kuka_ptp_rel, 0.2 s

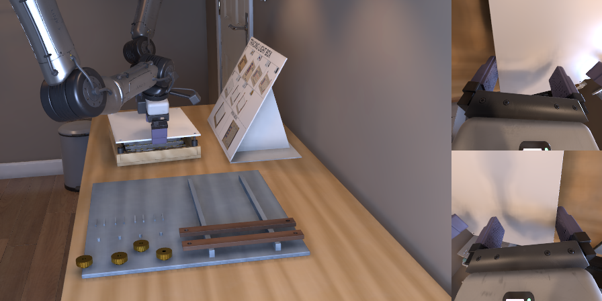R joints 13 -3 -80 89 24 -78 53, 162 186 84, -15 29 -95, 42 -84 -33, 94. L joints 17 80 -110 118 -30 -23 147, 64 376 84, 15 -30 -94, 43 -84 33, 94. Torso joints 640. Base. Camera 687 -1279 521, -21 93 -31, 98 22 -3

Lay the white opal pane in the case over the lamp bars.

R: PTP_REL {A1 -0.18, A2 -0.03, A3 -0.06, A4 -1.45, A5 -0.13, A6 1.46, A7 -0.59}
L: PTP_REL {A1 -0.58, A2 -1.21, A3 0.50, A4 -1.46, A5 -0.59, A6 0.14, A7 0.87}
